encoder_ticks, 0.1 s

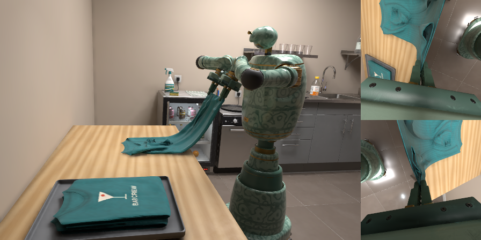R joints 102 31 -84 140 120 -123 60, 360 -95 302, 41 1 -91, 91 -1 41, 4. L joints 94 34 -76 142 124 -135 63, 360 111 302, 41 -1 -91, -91 0 -41, 5. Torso joints 346. Base. Camera 859 1451 523, -20 -95 -24, -98 19 5
3212,2401,1091,3637,3410,648,2729,4,3113,2430,1186,3659,3464,517,2765,5,346,0,0,2048

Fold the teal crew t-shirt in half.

3221,2399,1092,3634,3421,649,2732,0,3120,2430,1188,3659,3472,519,2766,0,346,0,0,2048
